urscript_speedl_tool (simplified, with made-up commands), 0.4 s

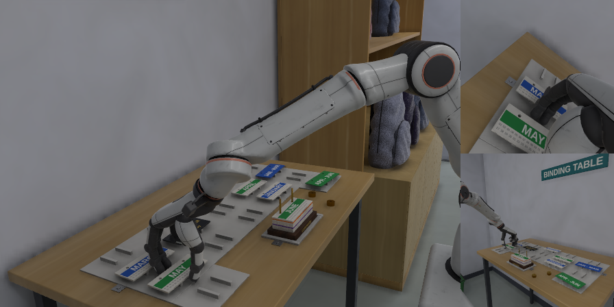R -140 520 836, 0 100 -1, -85 0 53, 63, tips 21 24 176, 33 109 178, 9 109 178, -14 57 94, -31 56 84. Base. Camera 542, -1 30 95, 100 5 0

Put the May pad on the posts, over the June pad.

speedl(in_tool([0.000, -0.001, 0.002, 0.00, 0.00, 0.00]), a=5)
rq_move(150)
set_thumb([0.000, 0.012, 0.001])
set_index([0.001, -0.012, 0.000])
set_middle([0.000, -0.012, 0.000])
set_ring([0.000, 0.000, 0.000])
set_little([0.000, 0.000, 0.000])
set_base([0.000, 0.000, 0.000])
